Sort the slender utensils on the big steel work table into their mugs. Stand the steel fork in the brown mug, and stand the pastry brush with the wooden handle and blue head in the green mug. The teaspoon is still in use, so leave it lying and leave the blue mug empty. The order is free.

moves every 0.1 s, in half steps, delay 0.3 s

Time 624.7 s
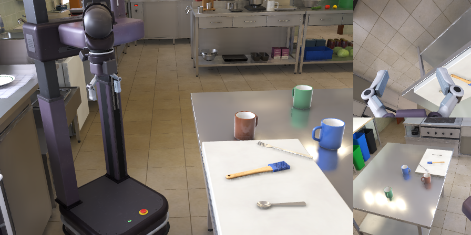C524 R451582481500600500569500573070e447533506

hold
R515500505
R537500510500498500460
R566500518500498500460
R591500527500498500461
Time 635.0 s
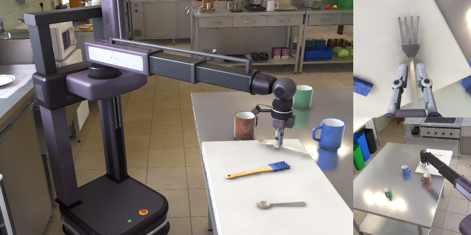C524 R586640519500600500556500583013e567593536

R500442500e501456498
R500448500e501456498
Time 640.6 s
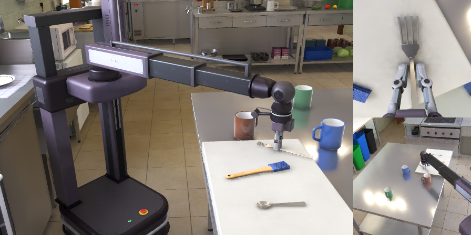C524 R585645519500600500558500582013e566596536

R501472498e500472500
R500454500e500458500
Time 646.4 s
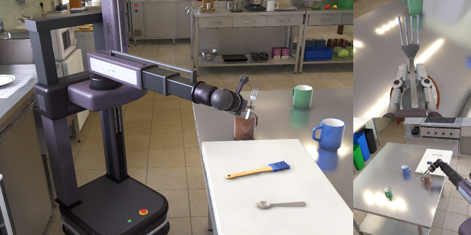C524 R568627566563540566572500431013e521606552

hold
hold
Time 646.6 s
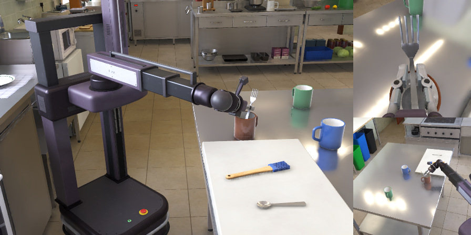C524 R568627566563541566572500431013e521608552

hold
hold
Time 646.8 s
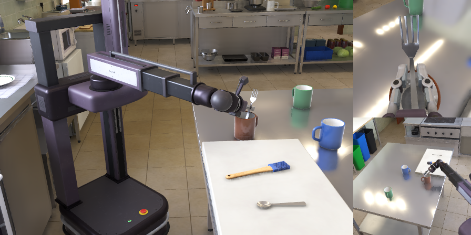C524 R568627565563541566572500431018e521607552

hold
hold
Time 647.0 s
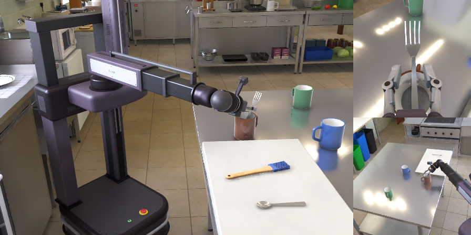C524 R568627565563541566572500431040e520607552

R491500490
R479500478
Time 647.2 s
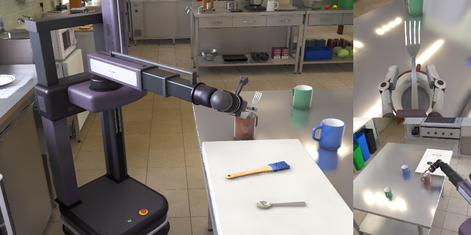C524 R568627565563541566572500431042e520607552

R475500473
R479500478
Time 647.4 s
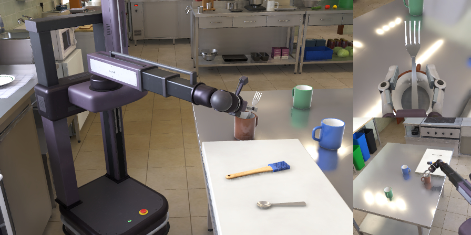C524 R568627565563541566572500431042e520607552

R489500486
hold
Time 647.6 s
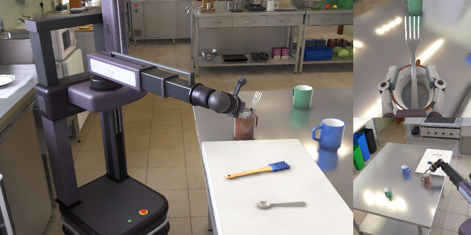C524 R565627562563541566572500431042e519607550

hold
hold
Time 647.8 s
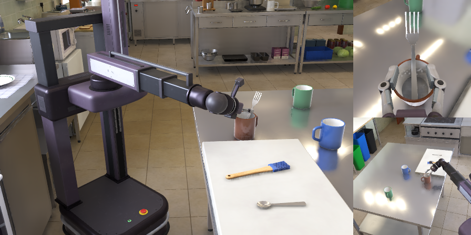C524 R563627560563541566572500431042e517607548

R500498500
R500486500e499486502
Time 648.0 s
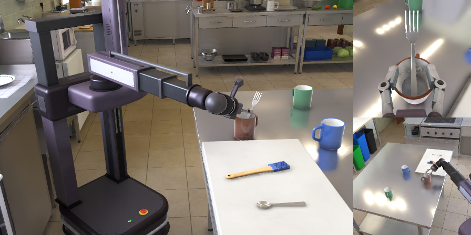C524 R563627560563541566572500431042e516607547

R500468500e499468502
R500452500e499456502
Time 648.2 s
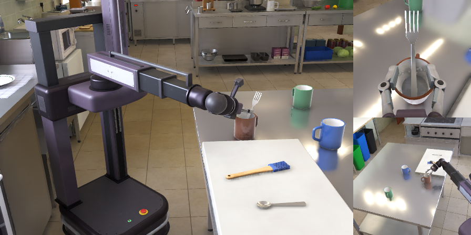C524 R563627560563541566572500431042e516607547

R500446500e498454499
R500446500e498456499
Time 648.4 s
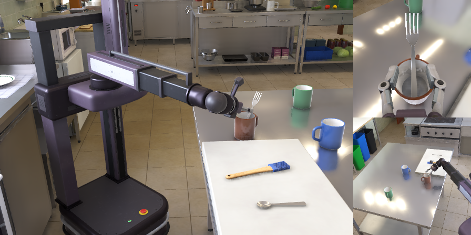C524 R563625560563540566572500431042e516606547

R500450500e499456502
R500464500e501458503
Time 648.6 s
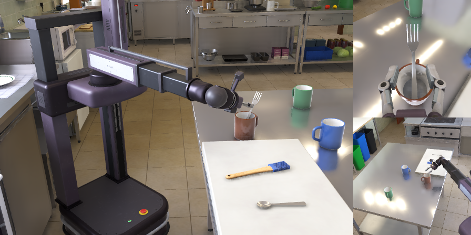C524 R563620560563540566572500431042e516602547

R500482500e501478503
hold
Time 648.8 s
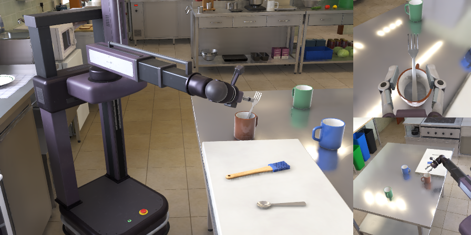C524 R563615560563539567572500431042e516597547

hold
R500500500
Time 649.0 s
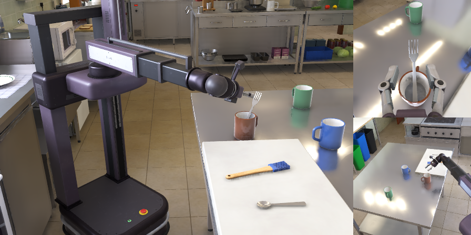C524 R563611560563541566572500431042e516592547

hold
R501500498
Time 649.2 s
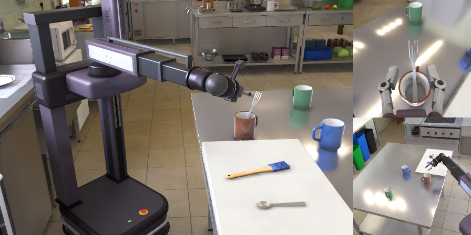C524 R563611560563541566572500431042e516591547

R502512481493504506500
R501526459487508514496
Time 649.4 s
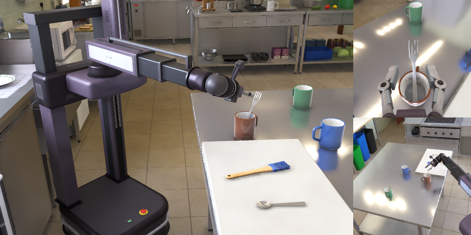C524 R563611560563540566572500431042e516591547

R501544433480514522500
R504556412475518528500
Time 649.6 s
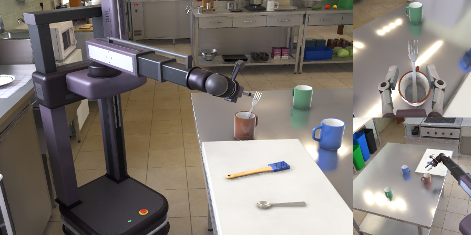C524 R563611559563541566572500431042e516591547

R504560401472518534500
R502558396471518535500
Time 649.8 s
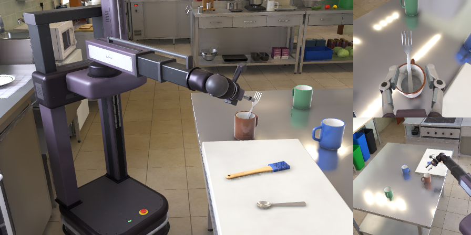C524 R563615554563549561570500428038e517591545

R501554393470520537500
R501550393471522540500
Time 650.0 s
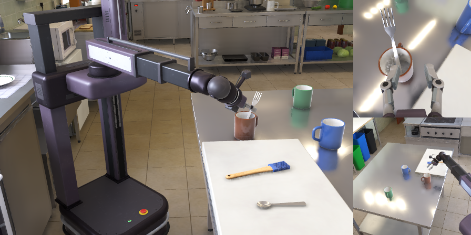C524 R564621544560561551564501423038e518591540

R502546392473522543500
R503540390474522543500
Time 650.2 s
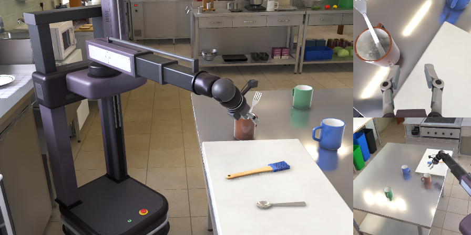C524 R564627532554574540559501419038e521591534

R502534387476522544500
R501526389478520545500
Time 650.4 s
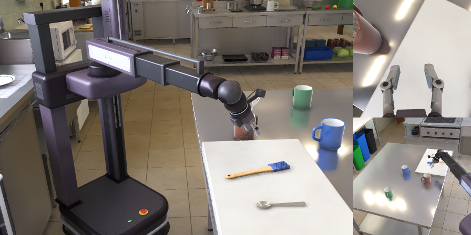C524 R564632521545585528552501415038e525591529

R500518402482518540500
R501510418485516535500
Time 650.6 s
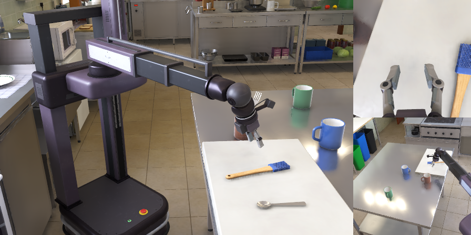C524 R564637509532593517545501411038e531591522

R501504439488512527500
R501500459494510519500
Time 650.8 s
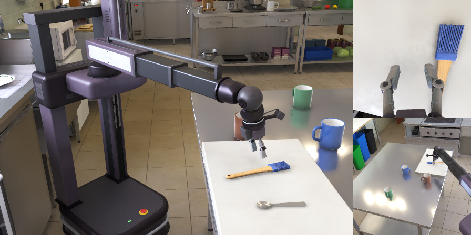C524 R564639497518598508538501408038e538591515

R500500480498506510500
hold
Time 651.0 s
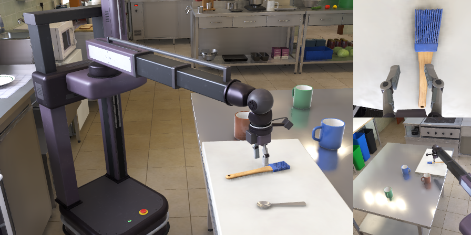C524 R564640488506600502533500406038e544591508

hold
R500500500
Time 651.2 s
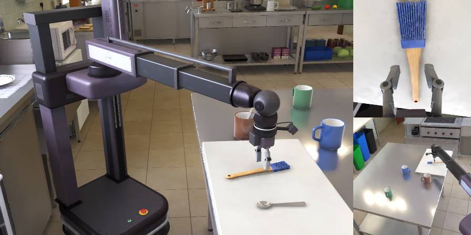C524 R564640485501600501530501405038e548591505

hold
R500502500
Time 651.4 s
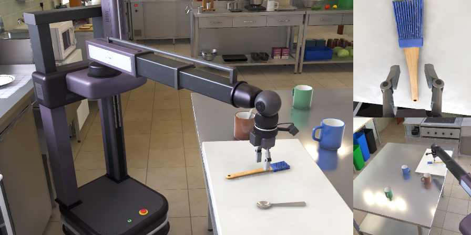C524 R564640484500600500530500404038e548591504

R500512500e499514502
R500524500e499524502
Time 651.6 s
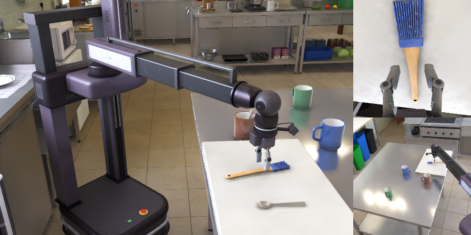C524 R564640484500600500530500405038e548591504

R500526500e499526502
R500514500
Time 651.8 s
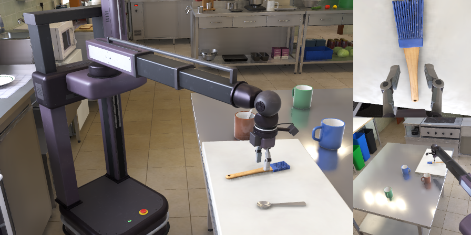C524 R564640484500600500530500405038e548591504

hold
hold
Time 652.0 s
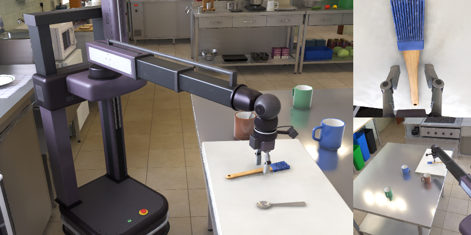C524 R564643484500600500530500405038e548594504

hold
hold
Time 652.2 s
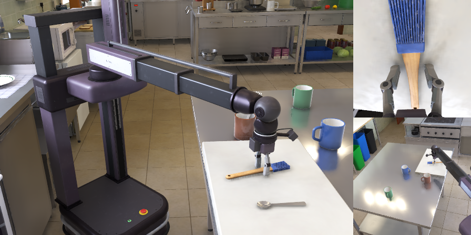C524 R564644484500600500530500405038e548596504

R500500500500500500462
hold
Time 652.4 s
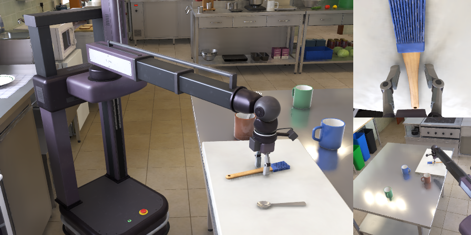C524 R564644484500600500530500405038e548596504

hold
hold
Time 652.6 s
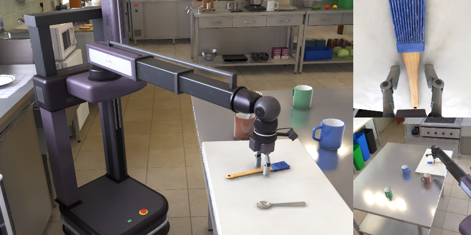C524 R564644484500600500530500405038e548595504

hold
hold
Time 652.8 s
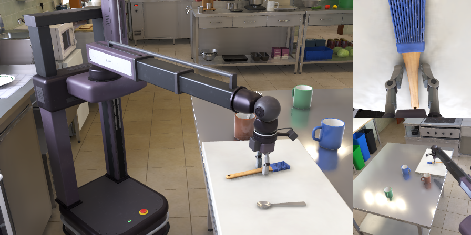C524 R564644484500600500530500405023e548595504

hold
hold
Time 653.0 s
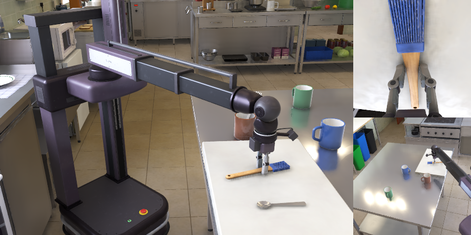C524 R564644484500600500530500405021e548595504

R500496500
R500484500e501486503
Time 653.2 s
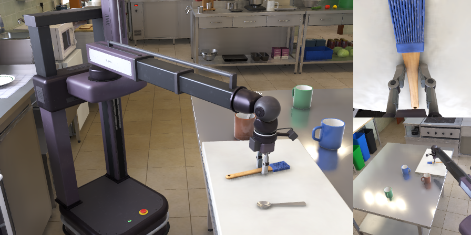C524 R564644484500600500530500405021e548595504

R500468500e501468503
R500454500e499458502
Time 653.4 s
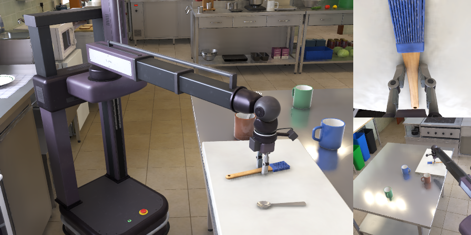C524 R564644484500600500530500405021e548595504

R500446500e499456502
R500446500e499456502
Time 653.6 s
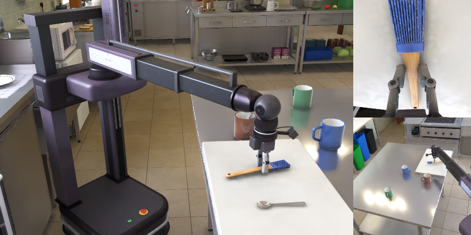C524 R564642484500600500530500405021e548594504

R500450500e499456502
R500464500e499464502
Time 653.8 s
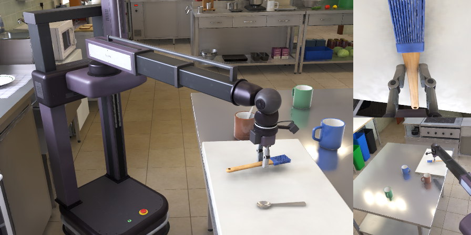C524 R564637484500600500530500405021e548590504

hold
R500498500
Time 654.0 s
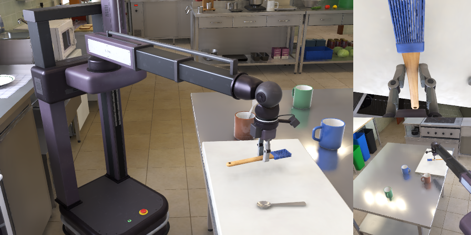C524 R564632484500600500530500405021e548585504

hold
hold
